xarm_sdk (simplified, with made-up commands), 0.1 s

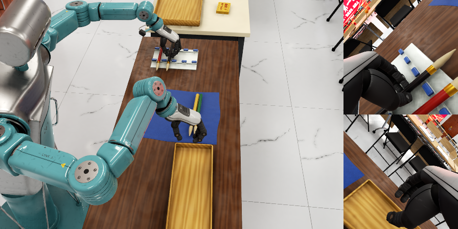R 633 -163 147, 0 0 -100, 100 -9 0, 31, tips 15 23 124, 21 70 125, 4 70 125. L 627 458 25, 0 1 -100, -98 20 0, 9, tips 15 -33 124, 21 -56 125, 4 -57 125. Base. Camera 536 -952 991, 5 73 -69, 100 -8 -2
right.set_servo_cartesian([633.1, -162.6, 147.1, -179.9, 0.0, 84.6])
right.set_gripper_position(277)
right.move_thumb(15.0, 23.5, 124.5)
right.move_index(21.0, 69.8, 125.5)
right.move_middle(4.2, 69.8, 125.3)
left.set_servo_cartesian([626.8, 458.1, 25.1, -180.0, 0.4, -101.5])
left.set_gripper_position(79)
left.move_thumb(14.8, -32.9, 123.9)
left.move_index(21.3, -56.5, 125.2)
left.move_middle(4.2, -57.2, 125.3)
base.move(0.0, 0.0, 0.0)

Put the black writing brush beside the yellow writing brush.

right.set_servo_cartesian([633.1, -162.6, 147.0, -179.9, 0.0, 84.6])
right.set_gripper_position(280)
right.move_thumb(15.2, 23.5, 124.6)
right.move_index(21.0, 70.0, 125.5)
right.move_middle(4.2, 69.4, 124.9)
left.set_servo_cartesian([627.0, 457.1, 35.1, -180.0, 0.3, -101.5])
left.set_gripper_position(0)
left.move_thumb(15.9, -44.1, 120.2)
left.move_index(20.2, -49.1, 122.1)
left.move_middle(4.7, -54.9, 123.5)
base.move(0.0, 0.1, 0.0)
